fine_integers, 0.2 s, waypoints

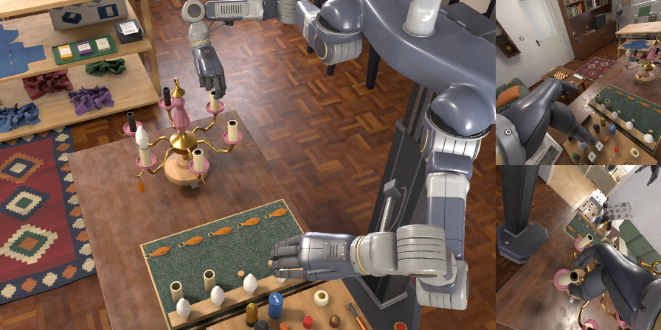R 331 -460 220, 2 -1 -100, 3 100 -1, 39, tips 15 20 124, 24 74 125, 6 74 125, -10 41 65, -22 40 58. L 486 308 432, -7 -41 -91, -85 50 -16, 96, tips 15 12 123, 21 -106 124, 4 -106 125, -13 -107 122, -28 -104 102. Base. Camera 830 738 1217, -32 -62 -72, -89 45 0
33116,-45976,22008,488,31213,-88,3865,1490,2018,12394,2352,7380,12515,602,7387,12482,-976,4077,6539,-2196,4003,5812,48619,30843,43243,13627,-24820,4882,9600,1505,1199,12309,2108,-10568,12423,401,-10622,12529,-1253,-10689,12155,-2814,-10439,10221,0,0,0

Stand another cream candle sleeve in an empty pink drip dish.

33942,-44259,23453,696,31222,-82,3977,1455,2042,12395,2348,7383,12512,601,7482,12481,-976,3974,6604,-2183,3995,5876,48625,30847,43240,13623,-24812,4897,9600,1505,1199,12308,2108,-10568,12423,401,-10622,12529,-1253,-10689,12155,-2814,-10439,10221,-21,15,1
